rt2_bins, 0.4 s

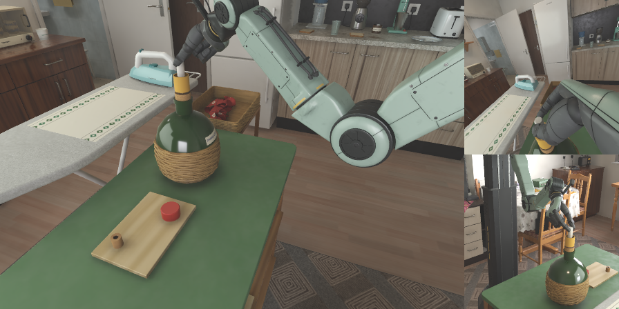R 785 -251 377, 72 9 -69, 10 -99 -3, 7, tips 20 36 149, 21 71 151, 8 54 76, -14 51 67. Camera 380 417 588, 30 -77 -56, -93 -36 1

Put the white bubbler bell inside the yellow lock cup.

0 129 128 113 129 128 127 255 128 128 128 128 128 128 128 128 128 128 128 128
